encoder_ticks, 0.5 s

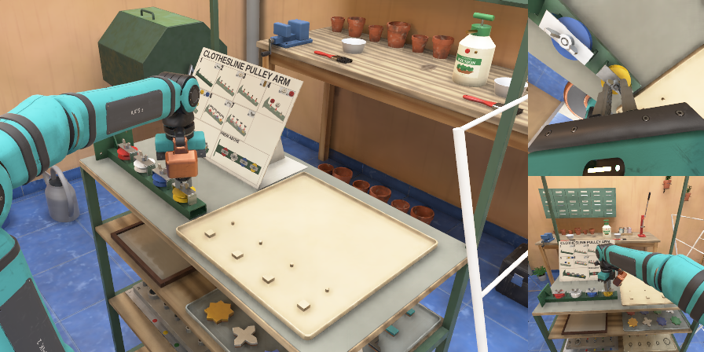R joints -31 -14 114 0 80 149, 450 236 72, 0 0 -100, 89 -46 0, 16. Camera -21 -685 667, 53 69 -49, 80 -61 2
1691,1894,3342,2046,2953,3738,16

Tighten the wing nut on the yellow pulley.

1691,1894,3341,2046,2954,3744,32
